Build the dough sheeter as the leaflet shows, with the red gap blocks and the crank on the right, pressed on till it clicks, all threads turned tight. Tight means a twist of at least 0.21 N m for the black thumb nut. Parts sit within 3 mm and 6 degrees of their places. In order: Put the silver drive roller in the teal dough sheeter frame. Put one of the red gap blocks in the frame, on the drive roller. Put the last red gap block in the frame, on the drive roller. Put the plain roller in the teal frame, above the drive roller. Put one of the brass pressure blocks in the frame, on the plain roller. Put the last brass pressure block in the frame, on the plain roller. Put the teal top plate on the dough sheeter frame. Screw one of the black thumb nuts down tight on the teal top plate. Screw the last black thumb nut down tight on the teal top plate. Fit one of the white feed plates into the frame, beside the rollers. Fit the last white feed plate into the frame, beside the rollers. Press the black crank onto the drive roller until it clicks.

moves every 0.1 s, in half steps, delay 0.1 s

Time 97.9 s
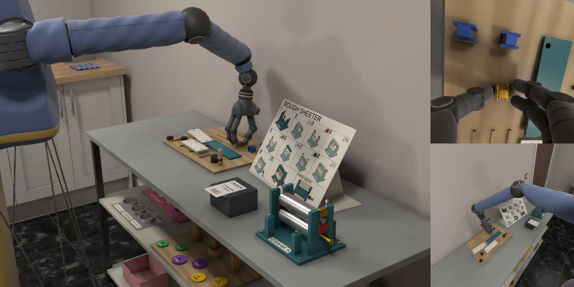C520 R517690789487599490420483442027t500474677i515523678m485524678e474559712

Rt500505500i500495500m500496500
Rt500505500i500495500m500496500
Rt500502500i500495500m500496500
Ri500498499m500499500
Rt500505498i500496498m500497499
Rt500509496i500494497m500495498
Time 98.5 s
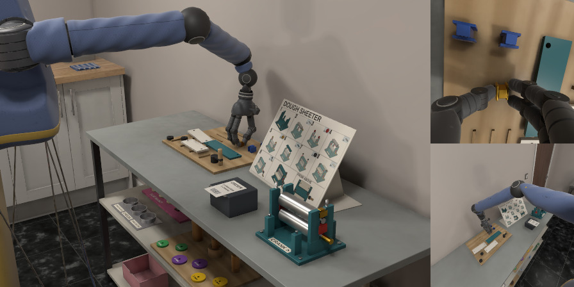C520 R517690789487599490421483442018t500479677i515519678m485520678e474559712

Rt500511496i500493497m500493497
Ri500492498
hold
Rm500494498
hold
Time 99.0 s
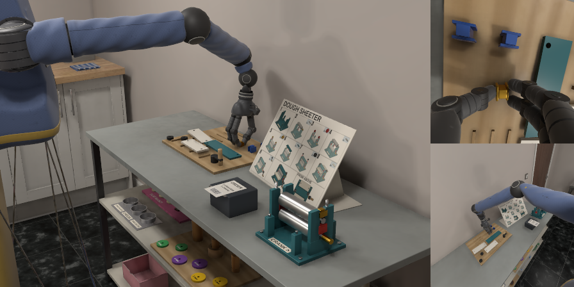C520 R517690789487599490421483442017t500480676i515518678m485519677e474560713

R498496502
R498482500
R497464493500498498500
R494454471505492493500e515458444
R490452444510488485500e524442394
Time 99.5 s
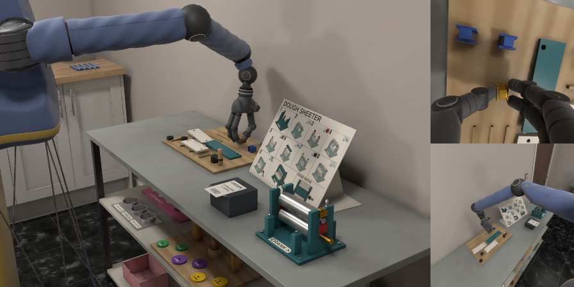C520 R517685786489599491422486439017t500480676i515518678m485519677e476554707

R491452424515484480500
R491454414515480478500
R490458407514478476500
R488460407512476476500
R491460403510476477500e490454365
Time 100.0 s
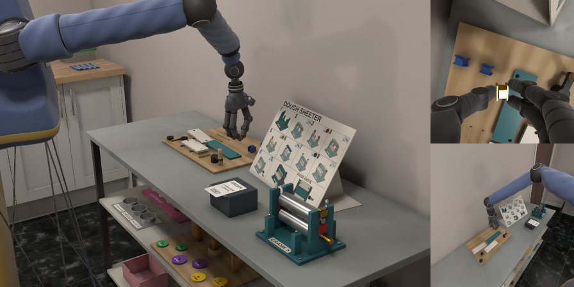C520 R516673764512599504434510425017t500480676i515518678m485519677e479538668

R493460400508476477500
R495462398503476478500
R498464396501476482500
R499466399496476485500e475494385
R501466399492478489500e475508389
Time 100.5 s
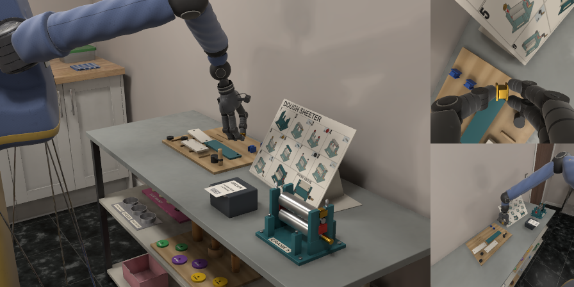C520 R516664736528595511456523413017t500480676i515518678m485520677e473529634

R503466399489478492500e473522389
R505466400488478496500e469524396
R508468398486478498500
R510468398484476498500
R509470400484476498500
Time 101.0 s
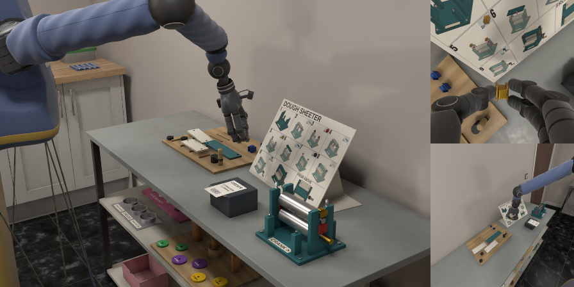C520 R518655705531595507479514403017t500480676i515518678m485520677e464531607

R509472400486478498500e460518417
R513472401486478498500e457524412
R514474397486476498500
R516472397484476498500
R517474399484478498500
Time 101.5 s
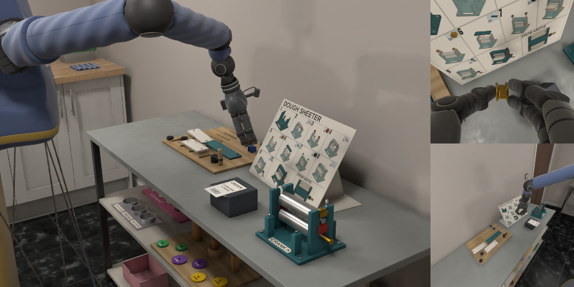C520 R522649680532595503499503400017t500480676i515518678m485520677e452533585

R519476402484478500500e460502447
R521478400483478503500e463500454
R526478399482476509500e469496465
R526482399482476513500e479494479
R528486399481478515500e488496488
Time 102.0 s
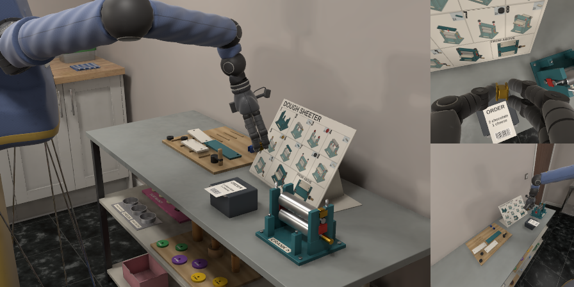C520 R528645653526596496521490403017t500480676i515518678m485520677e442533574

R530488399483478516500e493496493
R532494400485476516500e500498500
R533500402485476518500e505500505
R531512406487478516500e512506512
R529528415490480515500e516510515
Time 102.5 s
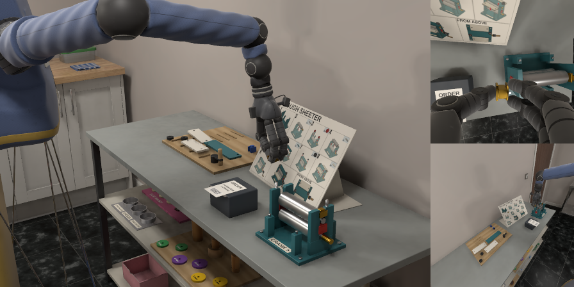C520 R537645625512599489544484412017t500480676i515518678m485519677e442532574

R522536437492484511500e518514515
R511536465495490505500e516516513
R504526488
hold
R496498501
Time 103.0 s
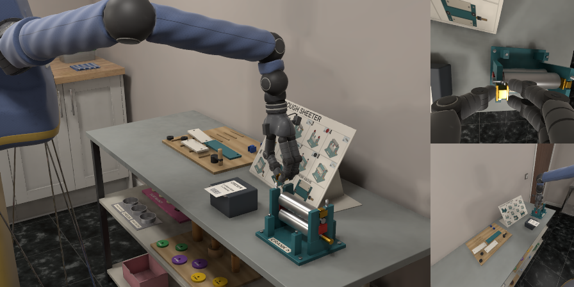C520 R540654616508599486552484416017t500480676i515518678m485519677e444534576

hold
hold
R499504504498504500500
R499512506498506500500
R497514506
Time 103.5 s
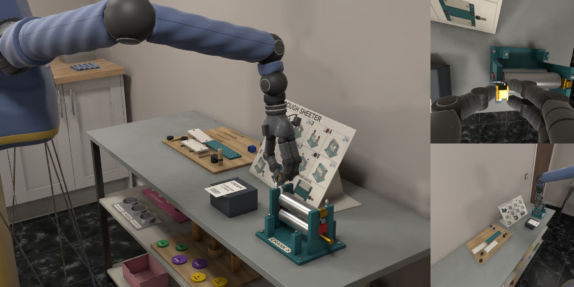C520 R540655616508599485550483415017t500480676i515518678m485519677e445535577

R496512501500502500500
hold
hold
hold
hold
hold
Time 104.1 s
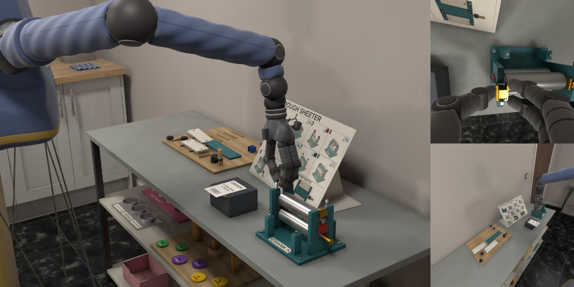C520 R540657616508599485549483414017t500480676i515518678m485519677e445536577

hold
R498500502
R500502502
R497506504
R497510504
R498512502
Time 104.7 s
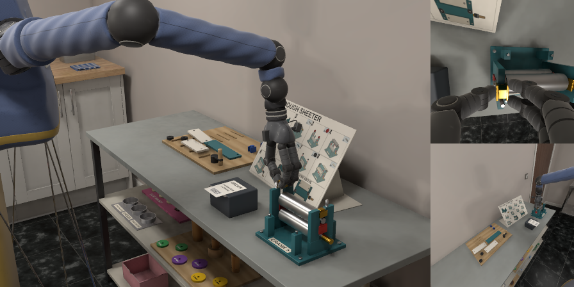C520 R540660616508599485549483414017t500480676i515518678m485520677e446537577

R498510502
R498510502t500509497i500492497
R498512502
hold
hold
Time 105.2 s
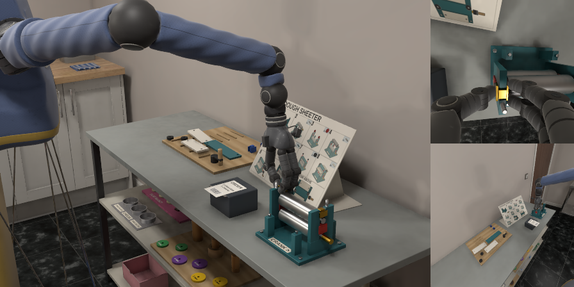C520 R540663616508599485549483414017t500479676i515518678m485519677e447538577

hold
R498496502
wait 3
Rt500508497i500493498m500496499
Rt500503499i500497499m500498500
Rt500499500i500501500m500501500
Rt500498500i500502500m500502500
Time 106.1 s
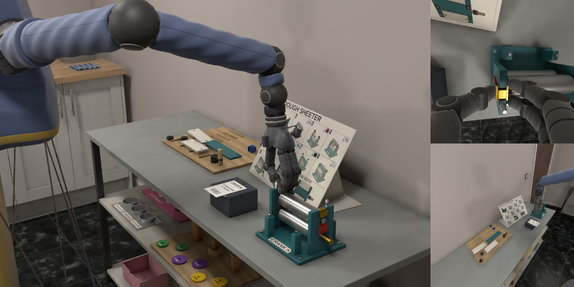C520 R540663616508599485549483414019t500478677i515519678m485520678e447538577

Rt500497500i500503500m500503500
Rt500496500i500504500m500504500
Rt500495500i500506500m500506500
Rm500507500
Rm500504500
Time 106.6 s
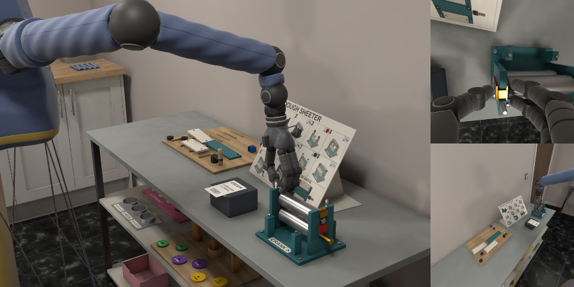C520 R540663617508599485549483414030t500473677i515525678m485526678e447538577

Ri500502500m500501501
hold
R498480502
R497458504t500497500i500503500m500501500
R494434515501504496500t500489500i500511500m500510500
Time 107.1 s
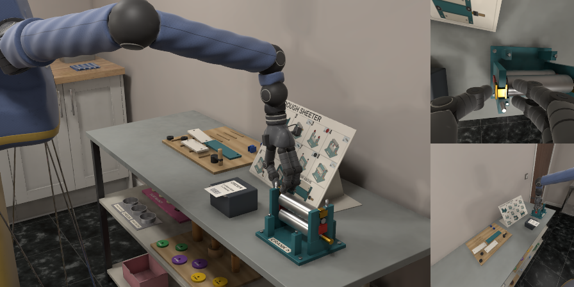C520 R540658617508599485549483414034t500471677i515528678m485528678e446537577

R489422533503508492500t500482500i500518500m500517500
R481430560506514487500i500515500
R473450585509522483500e489488492
R468472602513526482500e496496497
R469486607515526482500e500504498
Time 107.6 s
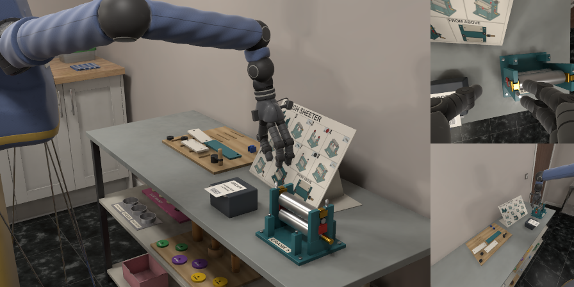C520 R536645634519598490533484407067t500454677i515544678m485544678e442532574

R469496607517526482500e504512501
R470500605519526483500e507510505
R468504604519526485500
R467506606518526487500
R467512606517526493500
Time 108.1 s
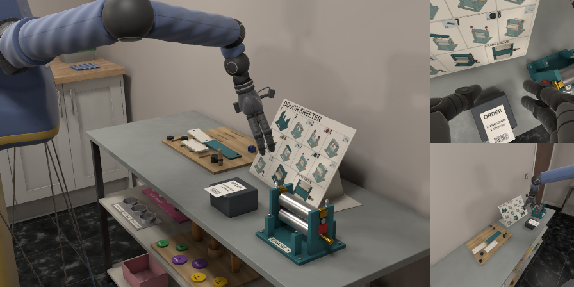C520 R528646662532595497507495400068t500454677i515544678m485544678e445534577

R470512605519526497500e536504544
R470514605518526501500
R470514605516526502500
R470516605516524502500
R472516603516524502500e541510561
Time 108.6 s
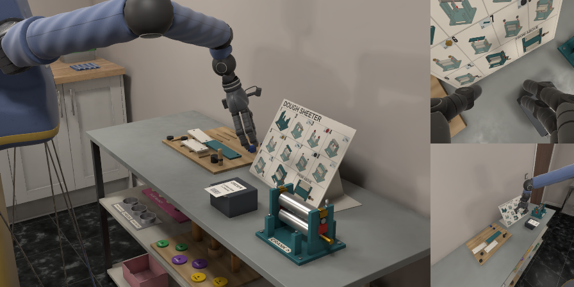C520 R520651693532595504480511403068t500454677i515544678m485544678e457534592

R470520601516526502500e541508565
R470520603516526502500
R470522603516526502500
R470522603514526504500
R470524603513524506500e537520575
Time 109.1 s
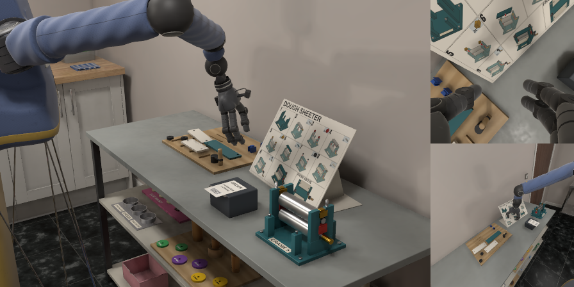C520 R514657717531595508459521411068t500454677i515544678m485544678e468537612

R470524603513524508500e535520578
R472524601510526512500e535524590
R472528603506526515500e535528601
R474528603503526519500e532528606
R472530601501526520500e528532609
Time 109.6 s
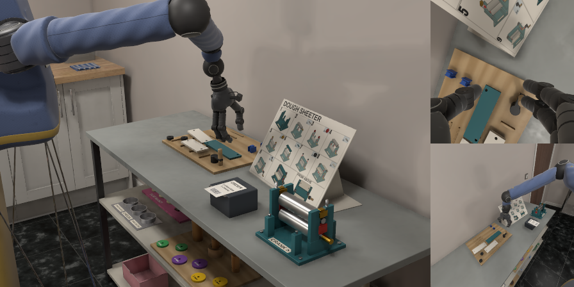C520 R507665744521597508436520426068t500454677i515544678m485544678e477542638

R472530601499526520500e523534615
R473534599497526522500
R475534595495526521500
R478536590493524519500
R481534568494518513500
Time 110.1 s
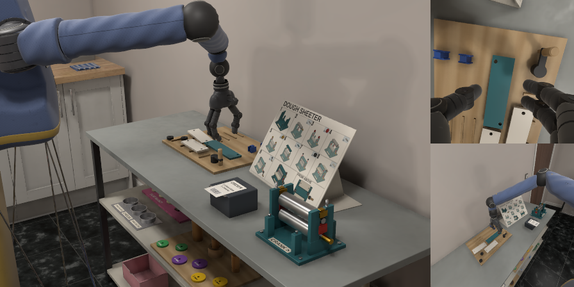C520 R500675770503600501418503443068t500454677i515544678m485544678e481552669

R487528545495512509500e498514564
R491518519e498500540
hold
R498498500
hold
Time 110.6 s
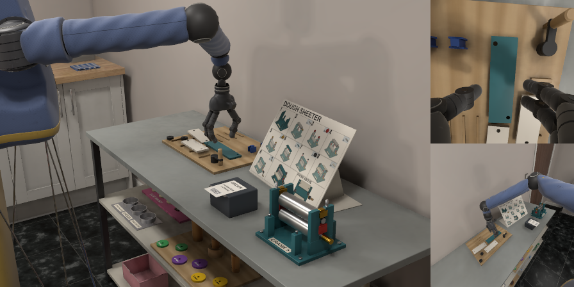C520 R499679776499600498415498448068t500454677i515544678m485544678e481553678

hold
hold
R498516502
R498534500
R498542500
R498536500
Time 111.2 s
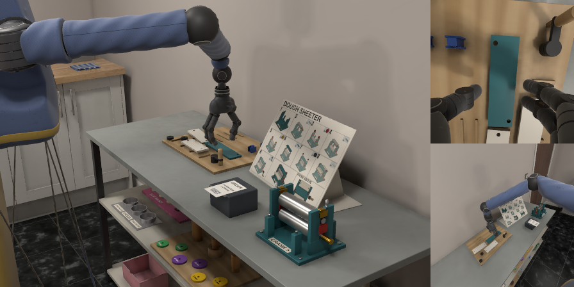C520 R499684776499600499415498448068t500454677i515544678m485544678e481557679

R496532499
R498526502
R498516502
hold
hold
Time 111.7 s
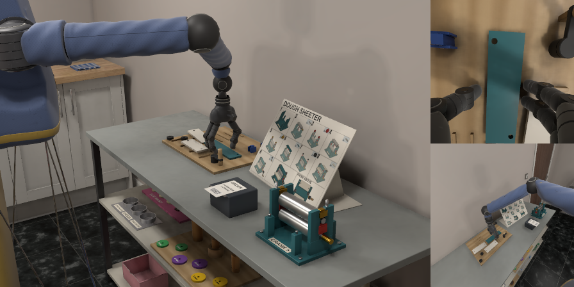C520 R499691776499600499415499448067t500454676i515544678m485544678e482561679

Rt500504500i500496500m500495500
Rt500505500i500495500
R496500499500502500500m500495500
Rt500505500i500495500m500495500
Rt500505500i500495500m500494500
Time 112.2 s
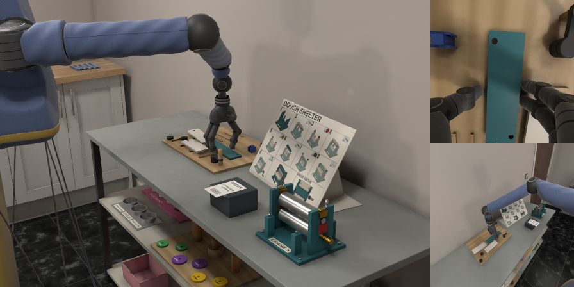C520 R499691776499600499414499448060t500457677i515540678m485540678e482561679

Rt500505500i500495500
Rt500505500i500495500m500494500
Rt500501500i500499500m500499500
Rt500510498i500493498m500492498
Rt500521494i500485496m500484496
Rt500529491i500479494m500478494
hold
Ri500479494m500478494
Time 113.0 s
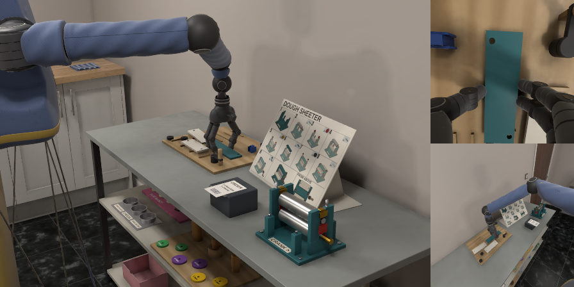C520 R499691776499600499414499448050t500462676i515535678m485535678e482561679

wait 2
R498494500
R498488500
R498482502
R496480501
R496484501
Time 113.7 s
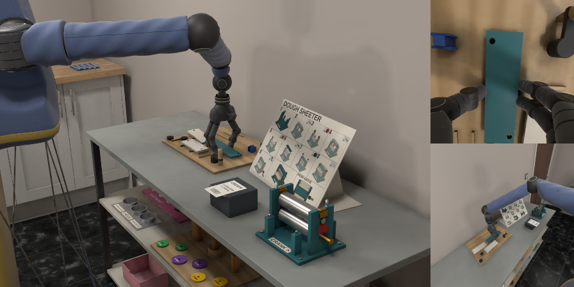C520 R499689775499600499414499448050t500463676i515534678m485535678e482560679

R498490502
hold
hold
R498490502
R498486502
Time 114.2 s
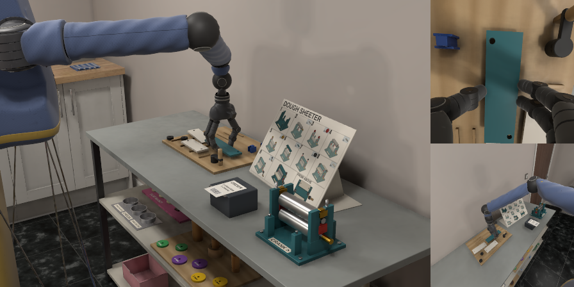C520 R499688776499600499414499448050t500463676i515534678m485535678e482559679

R498484502
R498484500
hold
hold
hold
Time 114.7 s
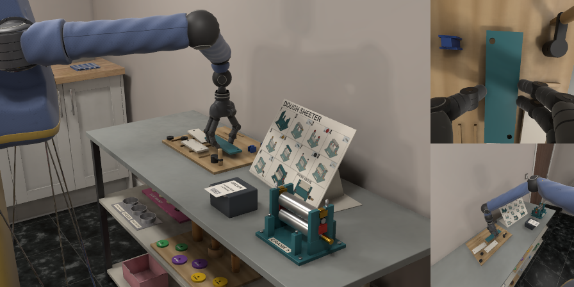C520 R499685775499600499414499448050t500463676i515534678m485535678e481558678

R498472498e499482492
R502446488502500498500e499468480
R508428463505500493500e499456439
R514424435506500487500
R519432414508500485500
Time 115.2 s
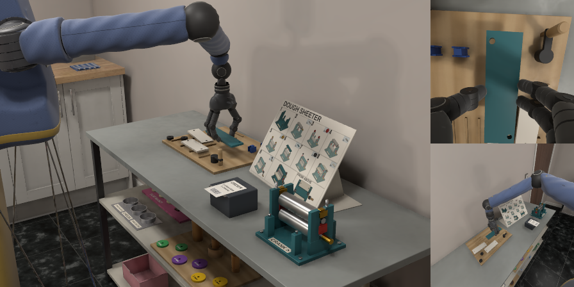C520 R502671765506600503415507449050t500463676i515534678m485535678e481549666

R524438409509498483500
R525452405507500483500
R525458405505500483500e479476387
R525462403505500483500e474480391
R525462401502500484500e470484390
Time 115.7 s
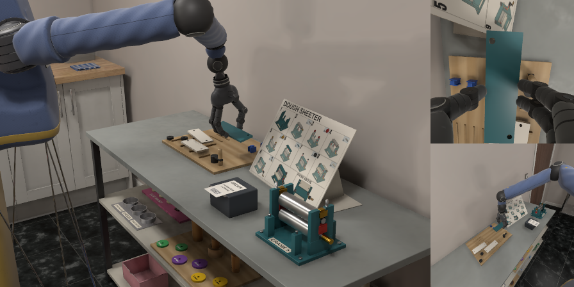C520 R509660739522597509417524449050t500463676i515535678m485535678e476541634

R526466399502500486500e466490392
R526470399500500488500e465492401
R526470397498502490500e463494409
R528470399495502493500e462494415
R528474399494500497500e462496421
